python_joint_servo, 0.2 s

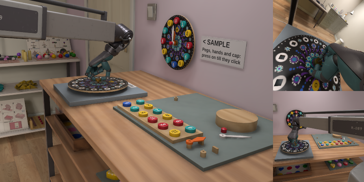R joints -22 83 314 28 -103 -124, 685 333 48, 3 -3 -100, -84 54 -4, 4, tips 18 30 104, 18 66 105, 7 33 70, -8 29 64, -17 31 57. Torso joints 705. Base. Camera 137 -738 350, 55 79 -27, 82 -57 2
arm.servo_j([-0.378, 1.441, 0.314, 0.491, -1.806, -2.168])
arm.gripper.move(0.004)
arm.move_thumb(0.018, 0.030, 0.104)
arm.move_index(0.018, 0.066, 0.105)
arm.move_middle(0.007, 0.033, 0.070)
arm.move_ring(-0.008, 0.029, 0.064)
arm.move_little(-0.017, 0.031, 0.057)
torso.move(0.705)
base.move(0.000, 0.000, 0.000)

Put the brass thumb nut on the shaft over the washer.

arm.servo_j([-0.368, 1.435, 0.318, 0.527, -1.816, -2.158])
arm.gripper.move(0.000)
arm.move_thumb(0.018, 0.040, 0.098)
arm.move_index(0.019, 0.058, 0.102)
arm.move_ring(-0.008, 0.029, 0.063)
